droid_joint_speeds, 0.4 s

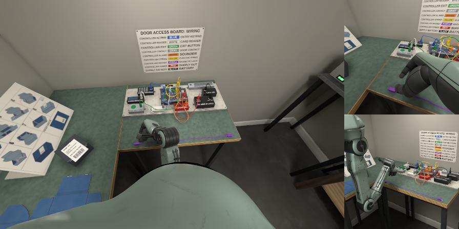R joints -19 -7 141 27 -93 24, 388 261 928, -21 52 -83, 94 33 -3, 11, tips 19 35 148, 20 78 150, 8 52 89, -13 48 80. Torso joints 596. Base. Head 14 53. Camera 102 17 1568, 58 14 -80, 23 -97 0

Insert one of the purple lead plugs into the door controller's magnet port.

[-0.02, -0.15, -0.12, 0.05, 0.25, -0.08, 0.90, 0.000, 0.000, 0.000, 0.000, 0.000, 0.000, 0.000, 0.000, 0.000, 0.000, 0.000, 0.000, 0.000, 0.000, 0.000, 0.000, 0.00, 0.00]
